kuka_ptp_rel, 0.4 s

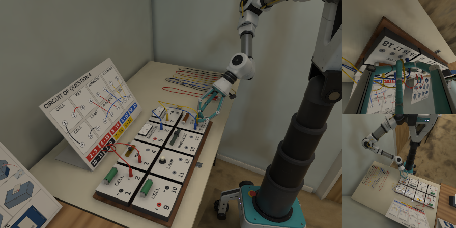R joints 51 56 -118 121 -25 -42 44, 424 -74 76, 57 42 -70, -4 87 49, 14, tips 0 1 197, 14 14 198, 18 -10 178. Torso joints 518. Base. Camera 444 753 711, 9 -79 -60, -99 -12 0

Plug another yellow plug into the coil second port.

PTP_REL {A1 -0.26, A2 -0.07, A3 0.15, A4 -0.38, A5 -0.25, A6 0.22, A7 0.18}
GRIP(0.6)
